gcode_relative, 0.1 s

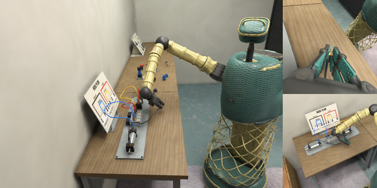R 581 -345 944, -66 -13 -74, -18 98 -1, 11. Base. Camera 1415 792 1793, -45 -76 -46, -84 54 -8

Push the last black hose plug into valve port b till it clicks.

G91 G1 X6.1 Y-3.1 Z21.4 A0.8 B-4.4 C-2.9 S0.0
